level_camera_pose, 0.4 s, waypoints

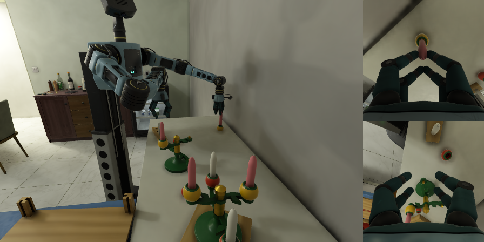R -122 309 937, -2 100 -1, 90 2 44, 44, tips 18 -30 131, 19 30 131, -19 30 131, -19 -30 131. L 256 394 1209, 0 100 -5, -48 -4 -87, 12, tips 19 12 131, 19 -16 130, -19 -5 131, -19 6 131. Base. Camera 532, -1 35 94, 100 2 0
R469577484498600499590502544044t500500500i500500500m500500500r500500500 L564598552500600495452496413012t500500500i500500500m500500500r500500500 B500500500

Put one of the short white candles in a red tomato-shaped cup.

R462600521499600500596501529044m500499500 L564599552500600495452496412000t500490496i500514494m500516491r500484491
